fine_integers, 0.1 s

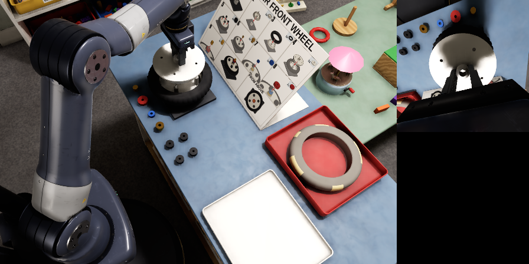R 517 298 158, -1 0 -100, 0 100 0, 29. Base. Camera 249 -266 843, 24 41 -88, 86 -51 0
51749,29763,15777,29,-31332,18,2917,0,0,0

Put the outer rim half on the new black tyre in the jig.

51737,29709,15286,34,-31337,-8,93,3,5,1
